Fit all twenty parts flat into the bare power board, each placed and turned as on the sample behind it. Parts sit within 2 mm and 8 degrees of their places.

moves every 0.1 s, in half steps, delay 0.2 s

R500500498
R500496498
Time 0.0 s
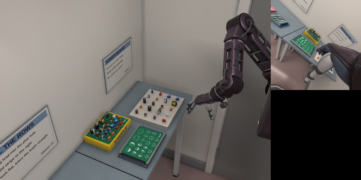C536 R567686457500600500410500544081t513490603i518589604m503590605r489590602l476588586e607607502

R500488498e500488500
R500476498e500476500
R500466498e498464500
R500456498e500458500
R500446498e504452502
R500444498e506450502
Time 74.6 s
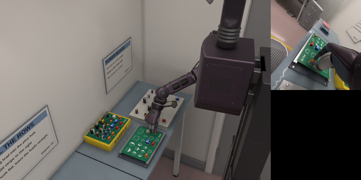C536 R520739488499600497449497414000t514529604i514545605m506538553r491536547l482535542e588670526

R500506498
R502502502
hold
R496502500
R494502496
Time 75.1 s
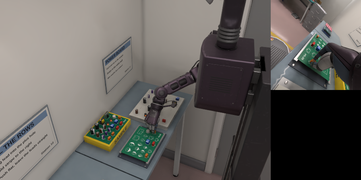C536 R520740489499600497452497412000t514529604i514545605m506538553r491536547l482535542e588670526

R496502494
hold
R502500498
hold
R502500500
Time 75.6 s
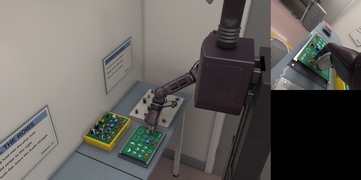C536 R520741488499600497452497412000t514529604i514545605m506538553r491536547l482535542e587671526

R500502500t502522491
R498502500
hold
hold
hold
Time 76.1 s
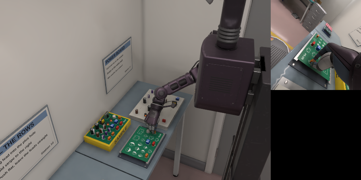C536 R520741489499600497452497412000t514529604i514545605m506538553r491536547l482535542e587671526

R498504498500494500500
R498506498500488500500
R498506498500490500500
hold
hold
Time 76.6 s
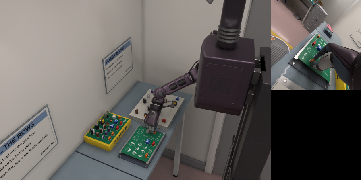C536 R519742489499600497456497410000t514529604i514545605m506538553r491536547l482535542e586671526

Rt501517494i503483492
Rt500506498i501494498
Rt500499500i500501500
Rt500497500i499503500
Rt500495500i499505500
Rt500490500i499512500m500498503r500500501l500499503
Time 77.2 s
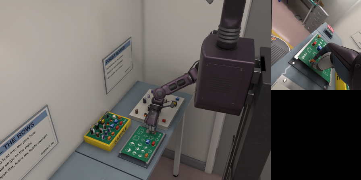C536 R519742489499600497457497410002t514528604i514547605m506538553r491536547l482535542e586671526

Rt499490500m500499506r500498505
Rt499490500i500507500m500500504r500499504l501498505
Rt499499500i500502500m500500505l500499502
Rm500500504r500500502l500500501
R500498498t500503500l500500501
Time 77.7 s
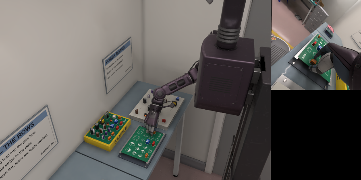C536 R519742489499600497457497410017t513518604i513559605m506536558r491534551l482534546e586671526

R500494500t500502500m499500502r500500502
R502490502r500500502
R502486500l501500501
R502478500r500500502l501500501
R505466510l500500501
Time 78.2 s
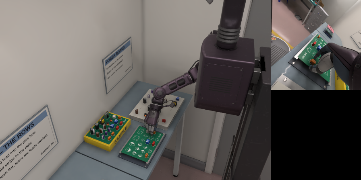C536 R520741489499600497457497410015t513520604i513559605m505536562r491534554l482533548e586670526

R516458527l500500502
R530464552500500498500
R545478575
R554490594502502498500
R561496606
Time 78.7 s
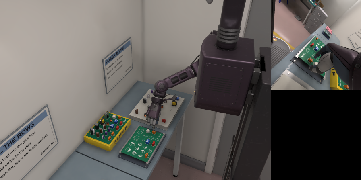C536 R524732497499600497457497410015t513520604i513559605m505536562r491534555l482533550e592662534

R563498611
R564500613
R565500611502500500500
R565500611
R565500611502502498500
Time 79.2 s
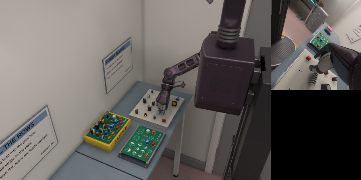C536 R539732524500600498456498410015t513520604i513559605m505536562r491534555l482533550e601649540

R563500611
R557504602
R550510590502500500500
R537520567
R525530544504500498500
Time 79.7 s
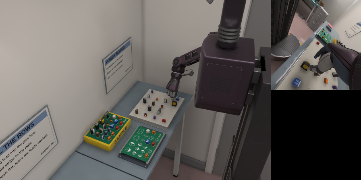C536 R554732549500600499455499411015t513520604i513559605m505536562r491534555l482533550e602647541

R513536519
R504534502
R498526496500500498500
R498518496
R498512498
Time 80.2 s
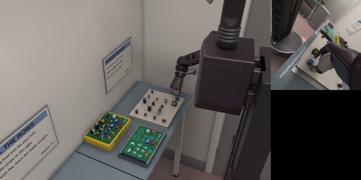C536 R560739560500600500455500411015t513520604i513559605m505536562r491534555l482533550e596654538

hold
R498502498
hold
hold
hold
R500498498t500504500i500495500
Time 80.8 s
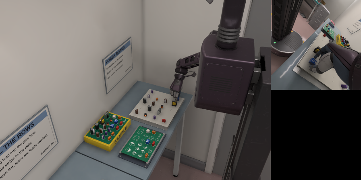C536 R559742559500600500455500411015t513520604i513559605m505536562r491534555l482533550e592657537

hold
Rt500504500i500495500
Rt500504500i500495500
Ri500495500
Rt499504500i500495500
Rt499502500i500496500
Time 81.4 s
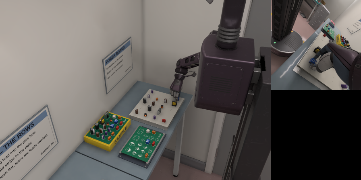C536 R560742560500600500455500411007t513525604i513553606m505536562r491534555l482533550e593657537

Rt501510497i502489496r500500499l500500499
Rt503520492i504479490m500500498r500500497l501500498
Rt504528487i506472485m501500497
Rl501500498
Rt503528487m500500497r500500498l501500498
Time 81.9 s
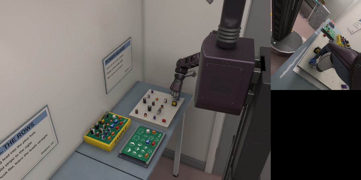C536 R559742559500600500455500411003t513527604i513549605m505536561r491534554l482533549e593657537

Rm500500497r500500498
Rr500500498l500500498
hold
Rm500500497r500500498l500500498
R500494498
R500490498
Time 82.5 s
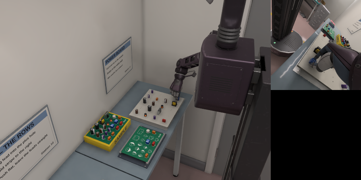C536 R560742560500600500455500411003t513528604i513549605m506536557r492534551l482533546e593657537

R500484498m500501498r500501498l500501499
R500478498
R500466498
R498458496500502500500
R493456485500512500500r500501499l500501499e537454517
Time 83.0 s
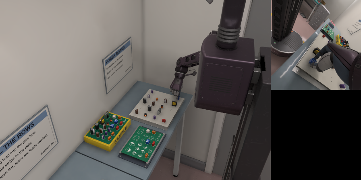C536 R560739560501600500455500411003t513528604i513549605m506537553r492535548l482534544e595655538

R484462471500526500500
R470472446500540500500
R457482423500550502500
R448490404500554502500
R445496398500552500500
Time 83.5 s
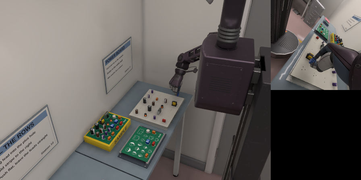C536 R557730554501600501441501419003t513528604i513549605m506538553r492536547l482535543e605643541

R454498419500540502500
R468500446500528502500e491490507
R476502464500518502500e487494507
R480500469500516500500
R480500467500516500500
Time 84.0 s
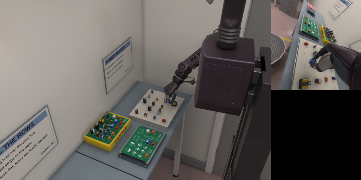C536 R545729533501600501414501448003t513528604i513549605m506538553r492536547l482535543e607636544

R480500467500516500500
R480500465498516500500
R479498460498516500500
R477498456498518502500
R479498458500518500500
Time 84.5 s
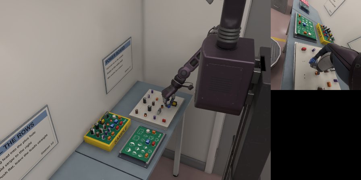C536 R542729527501600500409501459003t513528604i513549605m506538553r492536547l482535543e604635545

R481498463502518500500
R480500465502518500500
R477500460502522500500
R462500435500532500500
R448500408500546500500
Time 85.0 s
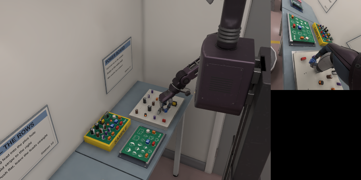C536 R536729517500600500404500473003t513528604i513549605m506538553r492536547l482535543e611647537

R439500392502554500500e497638339
R437498391502556500500e474622326
R441504400502556500500
R450514412500554500500e455568341
R463528433500546500500e458538389
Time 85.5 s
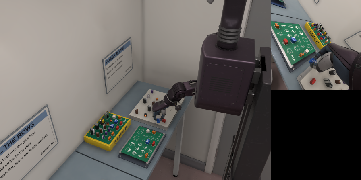C536 R525729496500600500401500511003t513528604i513549605m506538553r492536547l482535543e613676504

R473538454502536500500e467520434
R486536477502520500500e480508475
R495528492e490502499
R498518498e497500508
R500512500e500500506
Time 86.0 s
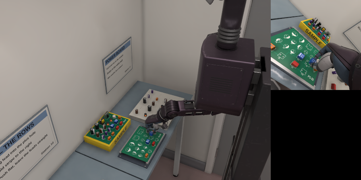C536 R516736481500600500411500545003t513528604i513549605m506538553r492536547l482535543e604687479

hold
hold
R498500498
hold
hold
R496504500500502502500e498500506
